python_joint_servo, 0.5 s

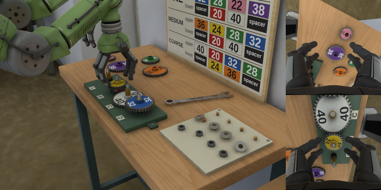R joints -26 -15 46 79 125 142 -30, 417 -36 65, -1 0 -100, -100 0 1, 61, tips 19 -38 146, 18 38 146, -18 39 146, -18 -38 146. L joints 6 -11 52 73 118 151 -47, 476 242 107, 0 0 -100, 93 37 0, 84, tips 18 50 146, 18 -50 146, -18 -50 146, -18 50 146. Torso joints 802. Base. Camera 92 -864 466, 39 79 -47, 88 -47 -7
right.servo_j([-0.447, -0.260, 0.799, 1.371, 2.177, 2.475, -0.522])
right.gripper.move(0.061)
right.move_thumb(0.019, -0.038, 0.146)
right.move_index(0.018, 0.038, 0.146)
right.move_middle(-0.018, 0.039, 0.146)
right.move_ring(-0.018, -0.038, 0.146)
left.servo_j([0.111, -0.200, 0.908, 1.278, 2.053, 2.631, -0.827])
left.gripper.move(0.084)
left.move_thumb(0.018, 0.050, 0.146)
left.move_index(0.018, -0.050, 0.146)
left.move_middle(-0.018, -0.050, 0.146)
left.move_ring(-0.018, 0.050, 0.146)
torso.move(0.802)
base.move(0.000, 0.000, 0.000)

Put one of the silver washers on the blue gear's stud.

right.servo_j([-0.376, -0.306, 0.915, 1.362, 2.083, 2.597, -0.581])
right.gripper.move(0.031)
right.move_thumb(0.019, -0.021, 0.146)
right.move_index(0.018, 0.022, 0.147)
right.move_middle(-0.018, 0.022, 0.147)
right.move_ring(-0.018, -0.021, 0.147)
left.servo_j([0.072, -0.166, 0.891, 1.262, 2.056, 2.624, -0.807])
left.gripper.move(0.098)
left.move_thumb(0.018, 0.057, 0.146)
left.move_index(0.018, -0.057, 0.146)
left.move_middle(-0.018, -0.057, 0.146)
left.move_ring(-0.018, 0.057, 0.146)
